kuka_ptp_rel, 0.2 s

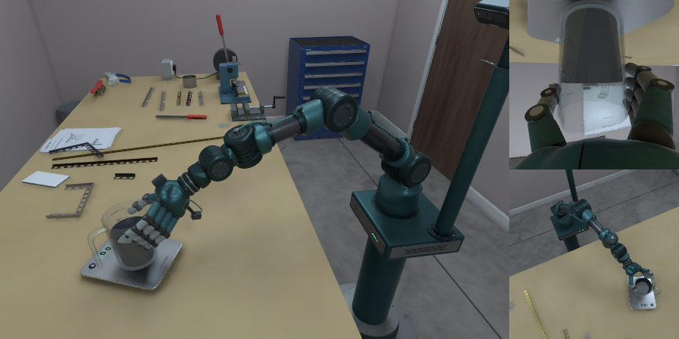R joints -17 48 63 0 9 -90, 909 269 134, 83 26 -49, -29 96 0, 106, tips 0 -65 145, 35 53 147, 12 57 147, -12 60 147, -35 61 146. Camera 703 933 681, -12 -84 -53, -99 14 -1

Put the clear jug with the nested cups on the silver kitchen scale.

PTP_REL {A1 -0.04, A2 0.27, A3 0.16, A4 0.13, A5 -0.58, A6 -0.16}
GRIP(91.1)
